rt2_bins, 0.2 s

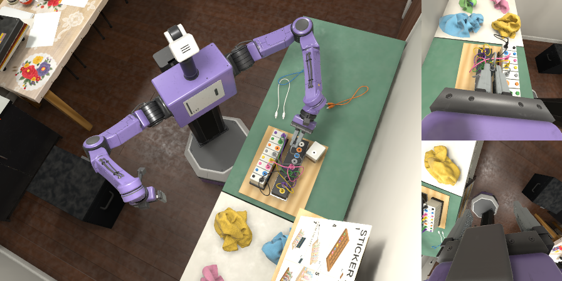R 441 -419 1209, 0 0 -100, -36 -93 0, 94. L 515 222 1051, 36 -70 -61, -89 -45 0, 12. Base. Camera 901 -167 2490, -39 6 -92, 51 84 -17

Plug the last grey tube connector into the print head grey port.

0 128 128 128 128 128 128 0 119 153 98 108 117 138 255 128 128 128
